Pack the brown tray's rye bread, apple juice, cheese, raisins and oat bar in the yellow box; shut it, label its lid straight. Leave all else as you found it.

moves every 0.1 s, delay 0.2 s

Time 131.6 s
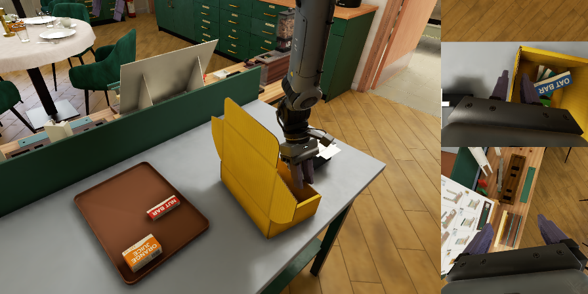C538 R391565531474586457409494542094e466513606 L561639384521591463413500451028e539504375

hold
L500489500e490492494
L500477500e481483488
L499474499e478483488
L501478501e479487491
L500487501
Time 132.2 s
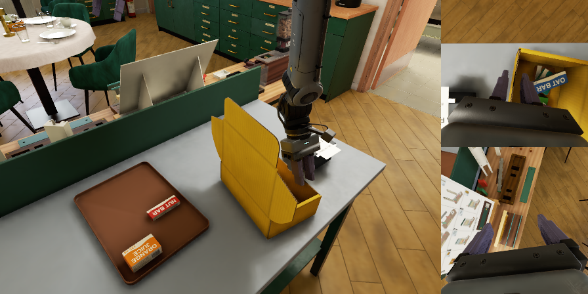C538 R391565531474586457409494542094e466513606 L561634384521591463413500451028e535500372

hold
hold
hold
B499501501
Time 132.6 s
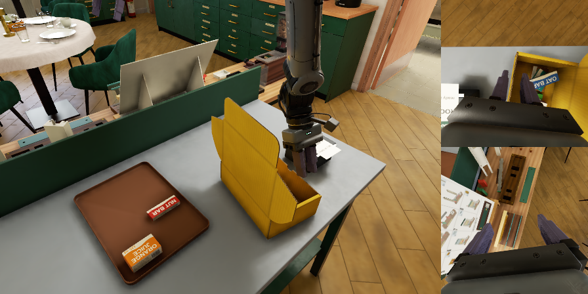C538 R391565531474586457409494542094e466513606 L561628384521591463413500451028e530497370

B493506510
B481514527
L503498497500500500500 B468523543
B460528553
B460528553
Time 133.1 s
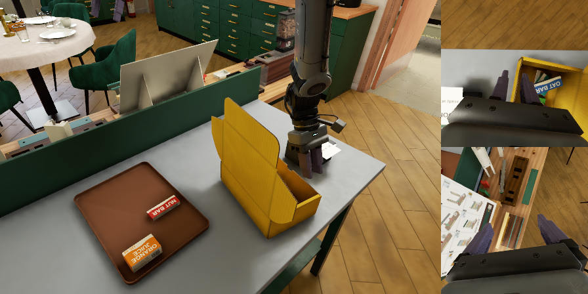C538 R393565524476586456408494538094e466513601 L568628382522591464415500448028e538497366

L499501501 B466524546
B477517531
B490508514
L497501502 B494507512
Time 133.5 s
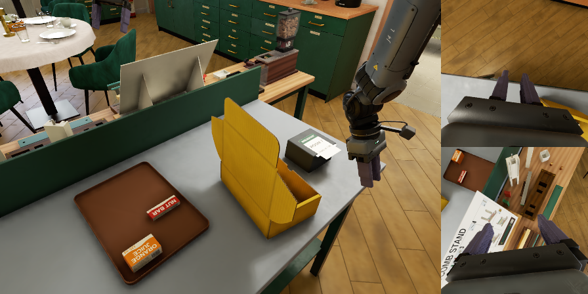C538 R409565488483586453403494523094e468513576 L604628375528591468424500435028e575497355

B487517525
B476529541
B468536551
B467537553
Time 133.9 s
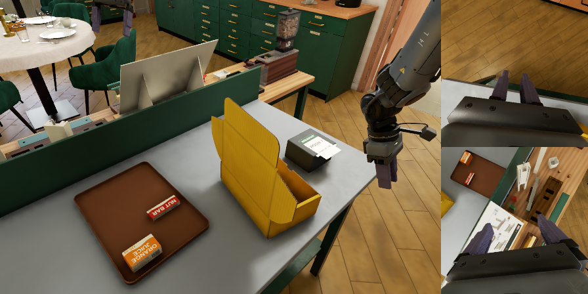C538 R414565476486587452402494518094e469513566 L615628375529591470428500431028e589497352

B472532546
B482522531
B492510514
B495508512
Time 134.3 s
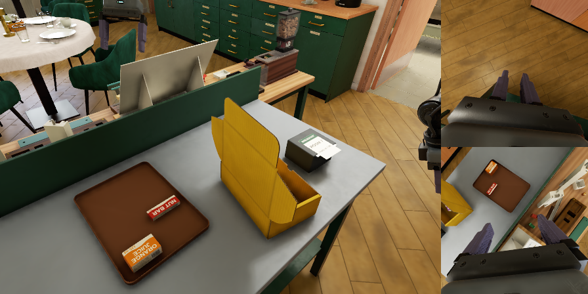C538 R435565439494586450400494503094e473513538 L649627370534591474439500421028e625497346

B490519525
B482533542
B477542552
B476542553
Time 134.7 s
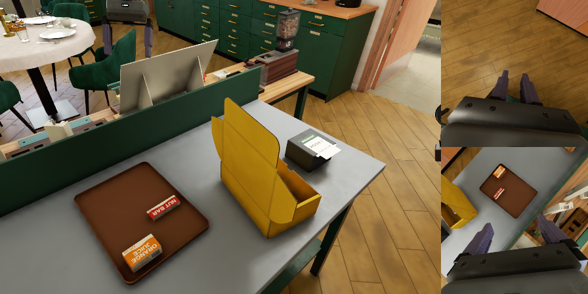C538 R441565428496587450400494497094e476513527 L659628372535591477444500417028e638497344

B479536546
B486525532
B495511514
hold
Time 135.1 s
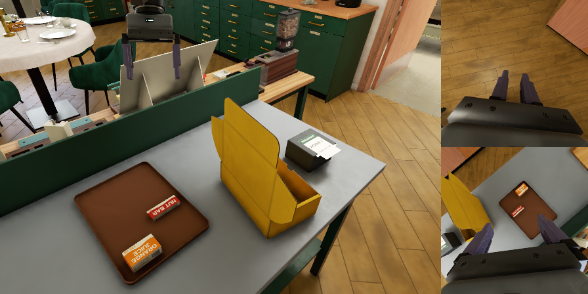C538 R466565393504586450402494481094e484513498 L690628371538591482457500410028e673497342

hold
hold
hold
hold
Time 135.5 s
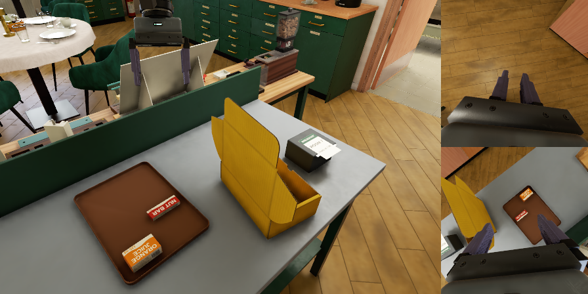C538 R470565389505587450402494479094e485513493 L694628372539591483460500408028e678497342

R501502502501500500460 L487499497501502502500
R503505505502499500460 L472497492502503505500
R504508507503498500460 L458495488504505507500
R506511508503498500500 L451494487505506508500
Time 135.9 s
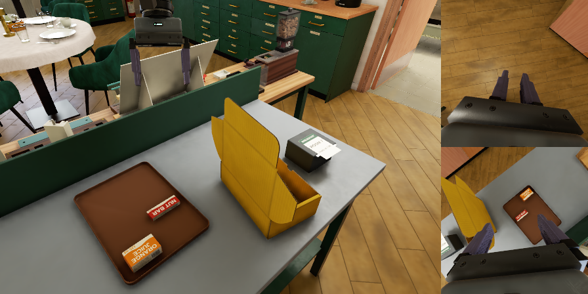C538 R470566389505587451402494479094e485513494 L692628372537591483459500409028e677496341

R507513510504498501460e499499504 L447494486505506509500
R508514512505497501460e496494505 L447494486505506509500
R509515513505497501469 L447494486506506509500
R509516514506497501500 L447494487506506509500
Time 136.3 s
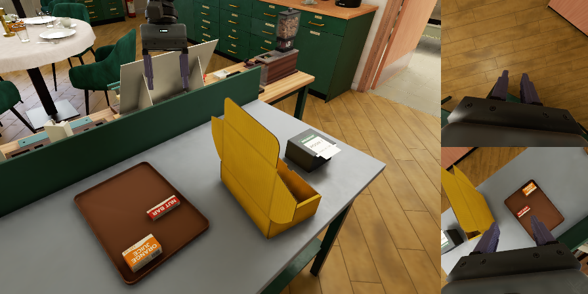C538 R473570393506589455403495476060e485514495 L672625366525596487451500413028e672492334

R510517514506497500500e498497502 L448493487506507509500
R509515513505497501500e496494503 L447493486506507509500
R509514514505497501500e498497503 L446493486506506508500
R510514514506497501500e500500501 L448494487507506508500
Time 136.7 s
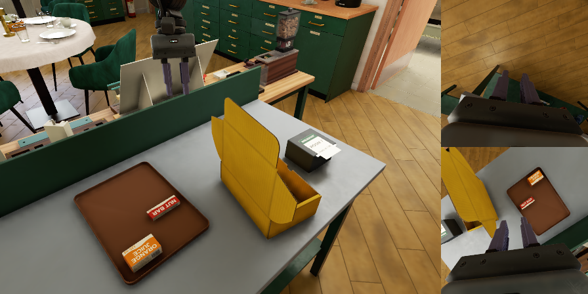C538 R477577399507593463404496471029e484512496 L649622359510599493443500418028e666487329

R509515515506497501500e499497501 L448493487507506508500
R509515515506496501500e497494501 L448493487507506508500
R509514515506496501500e498496500 L447493488507506508500
R510514515506497501500e498496499 L447493487507506508500
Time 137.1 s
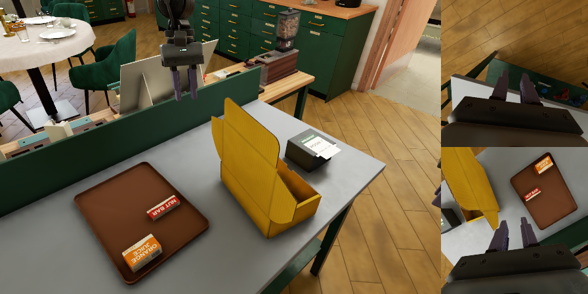C538 R481584405507596471406496466029e483511497 L625619353498600503435500424028e662486326

R510514514506497502500e497494498 L447492487508507507500
R509514514506496502500e498497497 L448493487508507507500
R509515513506496501500e501501496 L448492488508506507500
R509515513506497502500e500499494 L449492488508506507500
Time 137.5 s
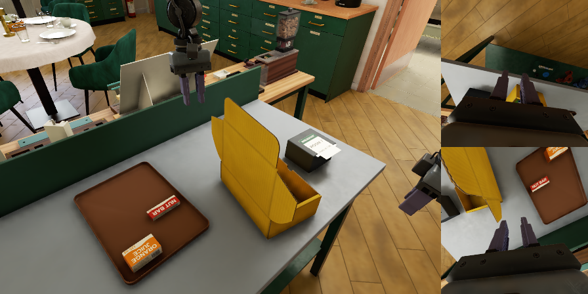C538 R484590412505598480408497461029e482509497 L602616347487598514428500431028e661491326

R508516512507497502500e499496492 L448492487508506506500
R507517512506497502500e500499491 L448493488508506506500
R506516510505497502500 L448492487508506506500
R506515510505497502500 L449492488508506506500
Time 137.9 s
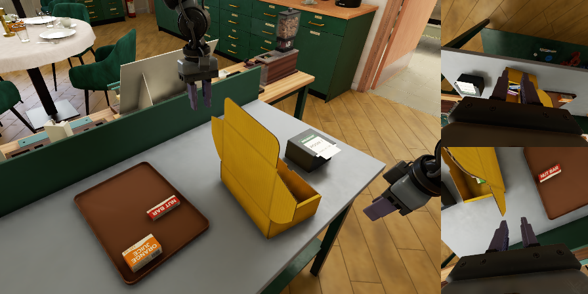C538 R488597418503599490410499456029e482508495 L579613341479594528422501438028e655505328

R505513508504498501500 L449492488508506506500
R504512507503498501500 L451492488508506505500
R503508504502499501500 L460493491507505504500
R502505502502499500500 L472495493505504503500
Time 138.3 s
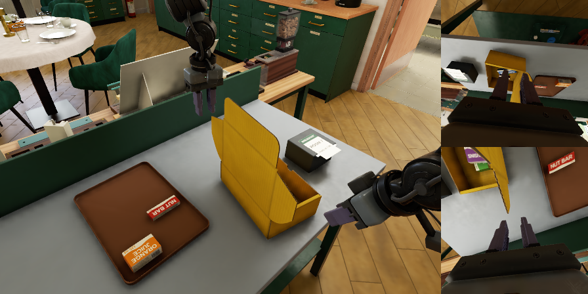C538 R491604422501600497412500452029e483510492 L557609335473587541416500446028e638517328

R502503502 L486498496e481498498
R500501501500500500500
L501501500500500500500
L501501500
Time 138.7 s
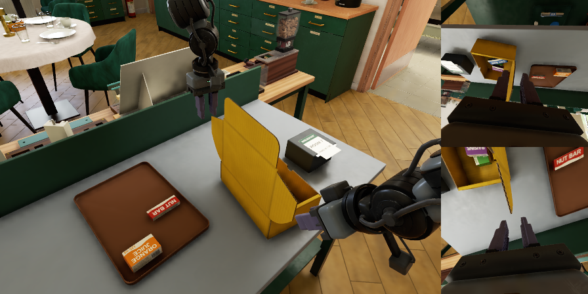C538 R492606423500600500413500451029e484511491 L544607332472582550413500451028e622520328

R500500500
hold
hold
R503500494500500500493 L496500507500500500497
R506500487 L493500514
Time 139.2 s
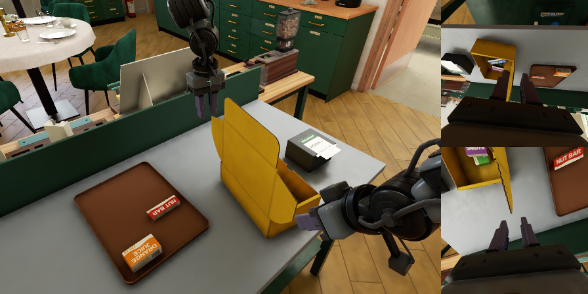C538 R492606423500600500413500451029e484511491 L544607332472582550413500451028e622519328

R508499484 L492500517
R508499485 L491499516
R508500486 L491499515500499500500
R507500488 L493500514
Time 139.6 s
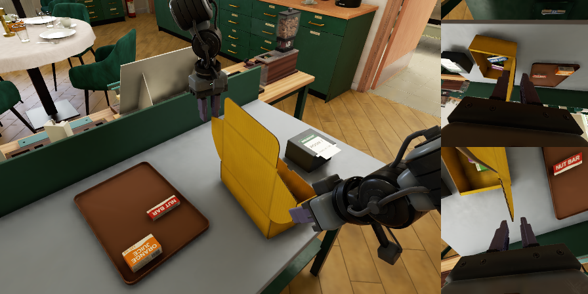C538 R494606419500600500413500451022e485511487 L541607336472582550413500451027e622521328

R504500492 L497500508
L498500503
hold
L500500500500500500497
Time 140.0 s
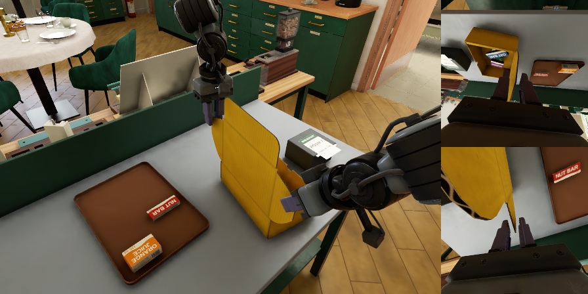C538 R497606414500600500413500451022e487512482 L538607342472582550413500450025e622522330

hold
hold
R500500500500500500497
hold
L500500500500500500497
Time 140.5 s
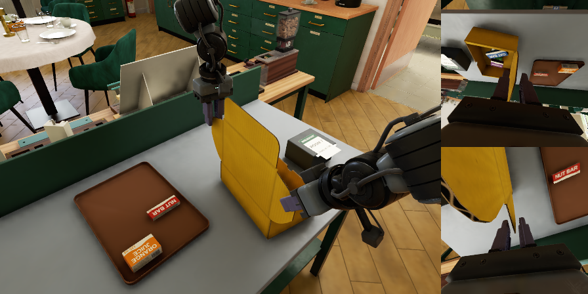C538 R497606414500600500413500451022e487512482 L538607342471582550413500450025e622522330

hold
L500500500500500500497
R500500500500500500497
L500500500500500500497
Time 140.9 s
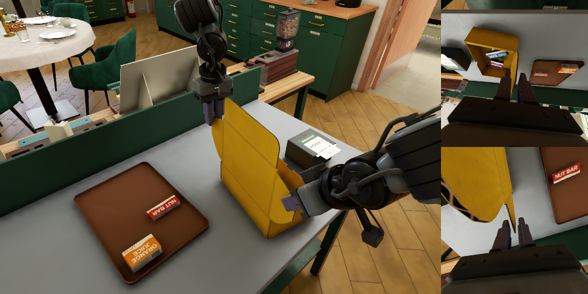C538 R497606414500600500413500451019e487512482 L538607342471582550413500450019e622522330

R500500500500500500497
L500500500500500500497
R500500500500500500497
L500500500500500500497
